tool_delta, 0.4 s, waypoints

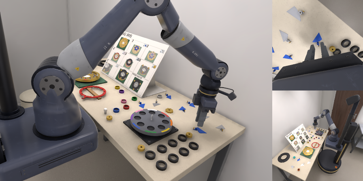R 296 424 656, -1 100 0, -5 0 -100, 22. Base. Camera 468, 4 43 90, 100 -9 0

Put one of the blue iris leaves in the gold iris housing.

R496499527500500500500 B500500500
